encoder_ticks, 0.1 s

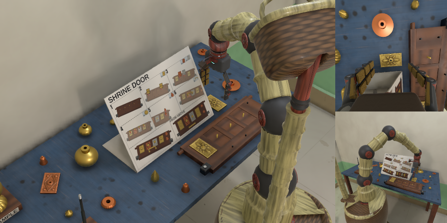R joints 46 12 34 81 0 54 59, 445 -425 75, -1 1 -100, -97 26 1, 106. Torso joints 94. Base. Camera -198 1003 1422, 38 -62 -69, -85 -52 1
2569,2188,2429,2968,2047,2662,2721,106,94,0,0,2048

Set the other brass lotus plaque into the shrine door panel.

2569,2193,2434,2968,2051,2650,2716,106,94,0,0,2048
